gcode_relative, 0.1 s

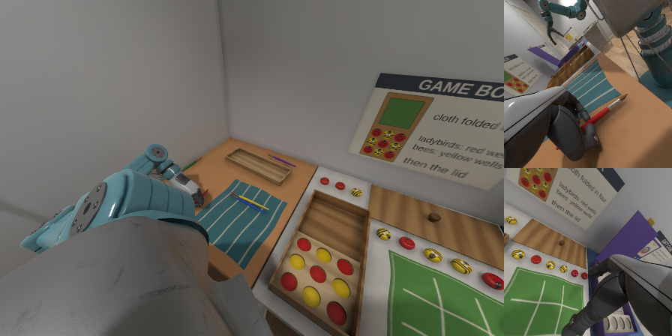R 571 -101 207, 0 0 -100, 100 0 0, 96, tips 15 -12 123, 21 106 124, 4 106 125. L 161 529 5, 8 -9 -99, -62 77 -12, 0, tips 18 -34 106, 19 -55 108, 7 -44 67. Base. Head 60 38. Camera 140 74 505, 39 68 -62, 86 -50 0

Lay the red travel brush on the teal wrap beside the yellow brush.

T2 G91 G1 X0.9 Y-0.6 Z14.0 A0.0 B0.0 C0.0 S0.0
T2 M100 (middle) 0.0 0.0 -1.9
